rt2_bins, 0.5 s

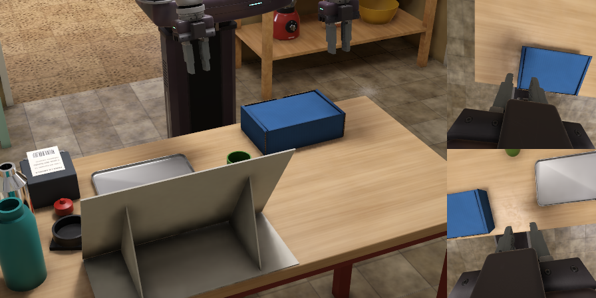R 378 -191 237, 25 1 -97, 3 -100 0, 30. L 429 183 241, 18 -1 -98, -4 -100 1, 30. Base. Camera 1811 -703 963, -78 31 -54, 38 92 -2

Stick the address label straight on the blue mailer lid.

0 129 127 135 130 85 126 174 129 130 129 128 128 133 173 128 128 128
